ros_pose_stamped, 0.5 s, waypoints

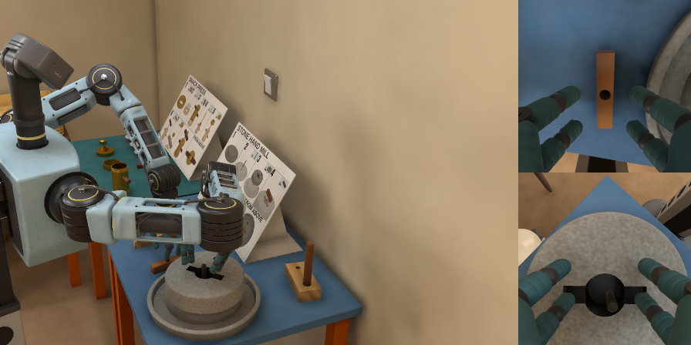R 351 -232 148, -37 -20 -91, -49 87 1, 59, tips 19 -38 131, 19 38 131, -19 38 131, -19 -38 131. L 372 -16 66, 0 1 -100, -2 -100 -1, 43, tips 19 30 131, 19 -29 131, -19 -29 131, -19 29 131. Base. Camera -311 -1269 1015, 56 70 -45, 79 -61 3
right_pose: {position: {x: 0.3508, y: -0.2316, z: 0.1484}, orientation: {x: 0.251, y: -0.943, z: 0.051, w: 0.211}}
right_gripper: {position: 0.0591}
right_thumb: {thumb_x: 0.0186, thumb_y: -0.0377, thumb_z: 0.1313}
right_index: {index_x: 0.0186, index_y: 0.0376, index_z: 0.1309}
right_middle: {middle_x: -0.0186, middle_y: 0.0377, middle_z: 0.1309}
right_ring: {ring_x: -0.0186, ring_y: -0.0378, ring_z: 0.1314}
left_pose: {position: {x: 0.3719, y: -0.0161, z: 0.0659}, orientation: {x: -1.000, y: 0.008, z: 0.000, w: 0.003}}
left_gripper: {position: 0.0428}
left_thumb: {thumb_x: 0.0186, thumb_y: 0.0297, thumb_z: 0.1313}
left_index: {index_x: 0.0186, index_y: -0.0293, index_z: 0.1310}
left_middle: {middle_x: -0.0186, middle_y: -0.0294, middle_z: 0.1307}
left_ring: {ring_x: -0.0186, ring_y: 0.0295, ring_z: 0.1311}
base: {forward: 0.0000, left: 0.0000, turn_left: 0.000}

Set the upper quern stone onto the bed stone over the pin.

right_pose: {position: {x: 0.3510, y: -0.2312, z: 0.1417}, orientation: {x: 0.244, y: -0.945, z: 0.055, w: 0.212}}
right_thumb: {thumb_x: 0.0186, thumb_y: -0.0378, thumb_z: 0.1313}
right_index: {index_x: 0.0186, index_y: 0.0379, index_z: 0.1310}
right_middle: {middle_x: -0.0186, middle_y: 0.0376, middle_z: 0.1309}
right_ring: {ring_x: -0.0186, ring_y: -0.0381, ring_z: 0.1314}
left_pose: {position: {x: 0.3720, y: -0.0162, z: 0.0659}, orientation: {x: -1.000, y: 0.008, z: 0.000, w: 0.002}}
left_gripper: {position: 0.0430}
left_thumb: {thumb_x: 0.0186, thumb_y: 0.0297, thumb_z: 0.1312}
left_index: {index_x: 0.0186, index_y: -0.0294, index_z: 0.1306}
left_middle: {middle_x: -0.0186, middle_y: -0.0296, middle_z: 0.1307}
left_ring: {ring_x: -0.0186, ring_y: 0.0300, ring_z: 0.1307}
